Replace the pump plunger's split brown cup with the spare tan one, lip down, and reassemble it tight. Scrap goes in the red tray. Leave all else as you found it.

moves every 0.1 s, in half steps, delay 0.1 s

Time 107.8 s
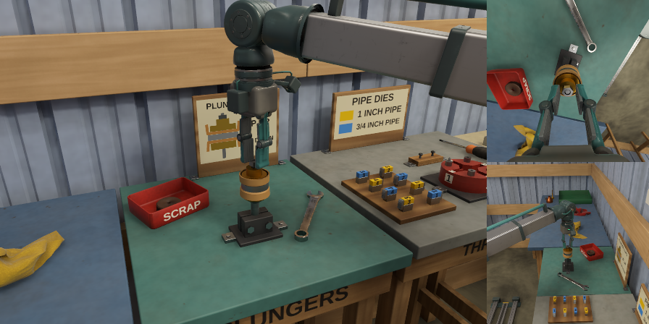C522 R503561405500600500579500439027e524508392

R500500500500356500500
R500500500500356500500
R500500500500356500500
R500500500500354500500
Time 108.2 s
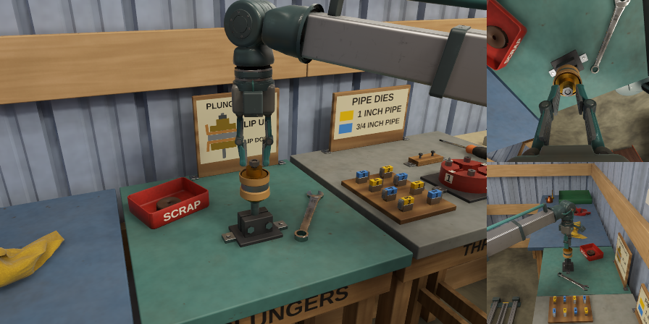C522 R503561405500600500599500514027e524508391

R500500500500378500500
R500500500500422500500
hold
hold
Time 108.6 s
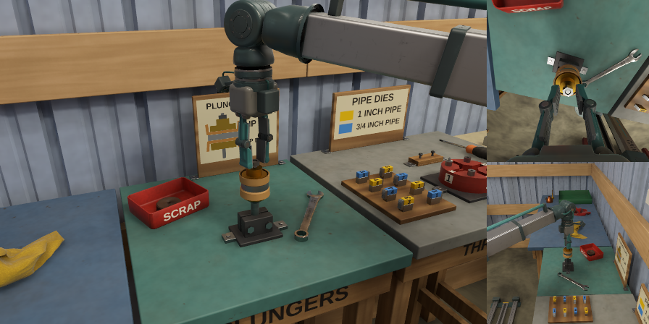C522 R503561405500600500574500567027e524508391

hold
hold
R500500500500500500473
hold
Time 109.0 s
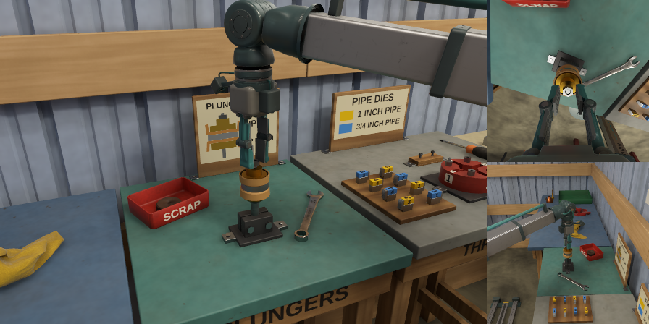C522 R503561405500600500571500571027e524508391

hold
hold
hold
hold
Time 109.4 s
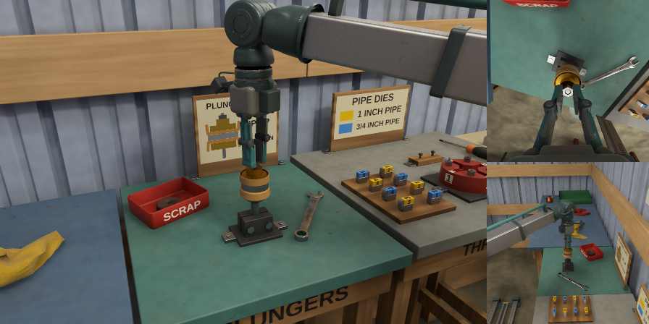C522 R503561405500600500571500571016e524508391

R500500500500506500500
R500500500500544500500
R500500500500588500500
R500500500500622500500
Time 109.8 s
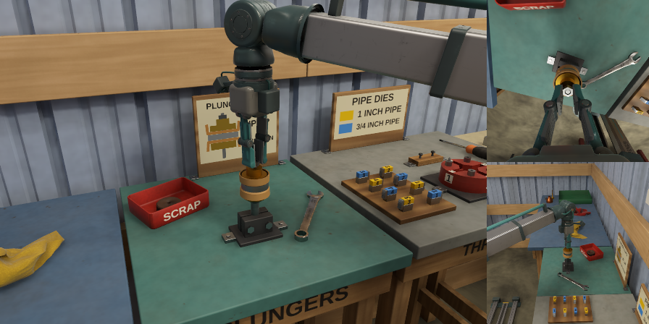C522 R503561405500600500583500556016e524508391

R500500500500636500500
R500500500500642500500
R500500500500644500500
R500500500500644500500
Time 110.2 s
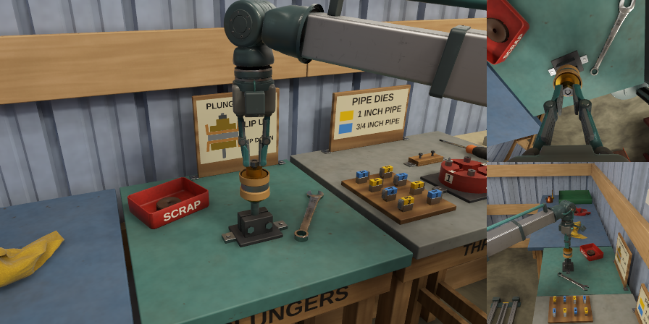C522 R503561405500600500600500492016e524508391

R500500500500644500500
R500500500500644500500
R500500500500646500500
R500500500500646500500
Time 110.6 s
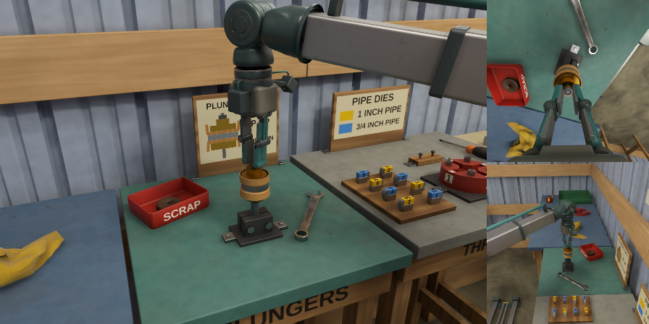C522 R503561405500600500556500417016e524508392

R500500500500644500500
R500500500500644500500
R500500500500644500500
R500500500500646500500
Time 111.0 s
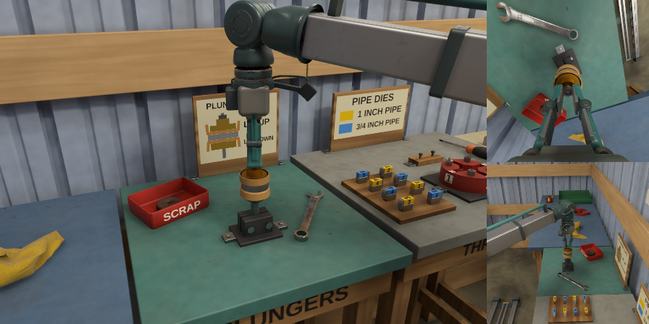C522 R503561405500600500489500401016e524508392

R500500500500646500500
R500500500500644500500
R500500500500644500500
R500500500500644500500
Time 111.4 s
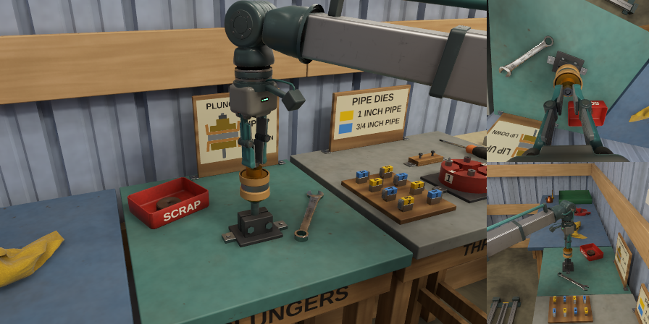C522 R503561405500600500420500439016e524508392

R500500500500646500500
R500500500500646500500
R500500500500644500500
R500500500500644500500
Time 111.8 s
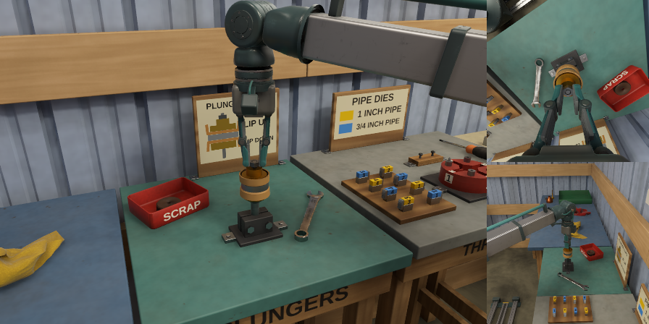C522 R503561405500600500401500516016e524508392

R500500500500644500500
R500500500500646500500
R500500500500638500500
R500500500500600500500
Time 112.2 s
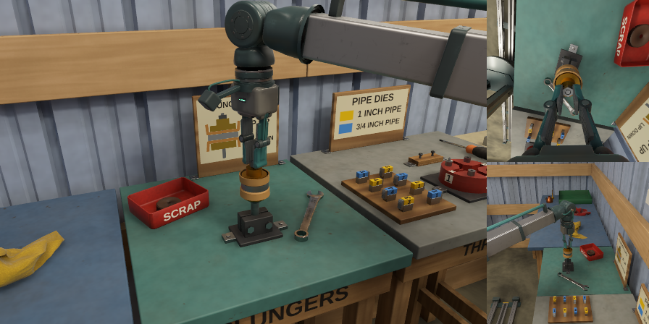C522 R503561405500600500443500582016e524508392

R500498500500556500500
hold
R500498500500508500500
hold
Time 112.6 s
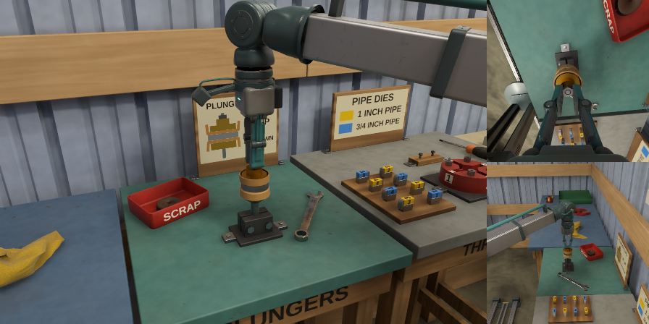C522 R503561405500600500473500596016e524508391

hold
hold
R500498500500500500511
hold
hold
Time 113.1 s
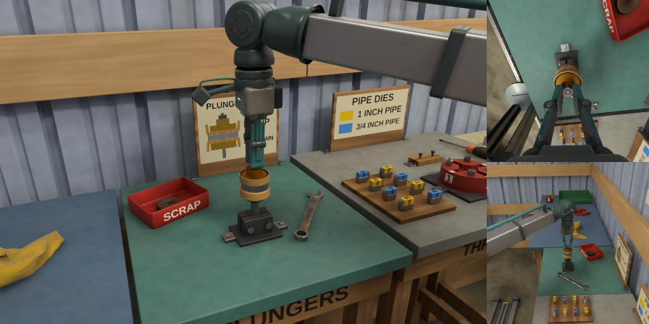C522 R503561405500600500474500596017e524508391

hold
R500502500500476500500
R500502500500434500500
R500500500500394500500
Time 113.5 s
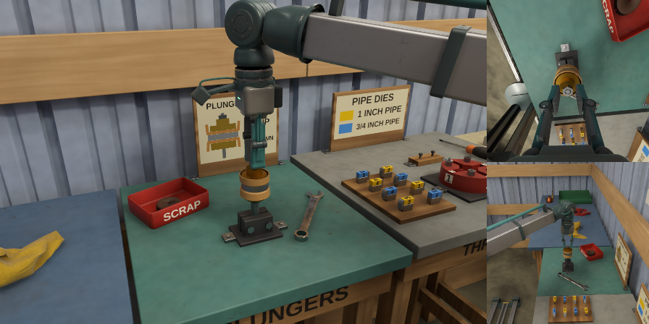C522 R503561405500600500468500595027e524508391

R500500500500370500500
R500500500500360500500
R500500500500356500500
R500500500500354500500
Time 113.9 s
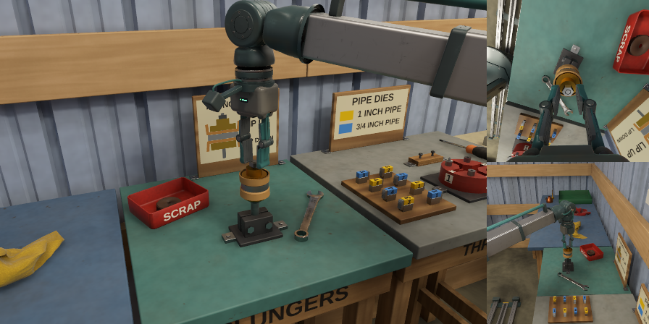C522 R503561405500600500420500560027e524508392

R500500500500354500500
R500500500500356500500
R500500500500356500500
R500500500502356499500
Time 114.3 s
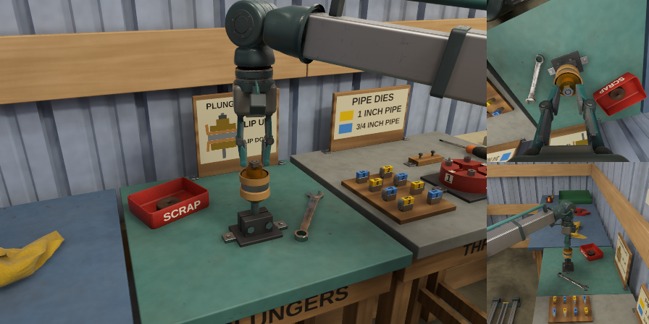C522 R503561405500600500404500474027e524508392

R500500500502356499500
R500500500500356500500
R500500500500354500500
R500500500500354500500
